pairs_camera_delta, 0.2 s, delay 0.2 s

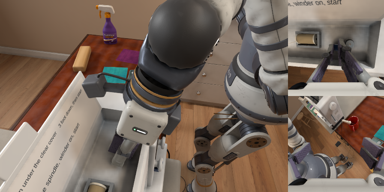R 170 -364 598, -34 94 1, -58 -21 78, 120. L -40 99 336, -34 70 63, 15 -62 77, 10. Camera 589, 2 -71 -71

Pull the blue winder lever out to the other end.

R: position x=+0 y=+0 z=+0 | L: position x=-20 y=-3 z=+1 grip=-3
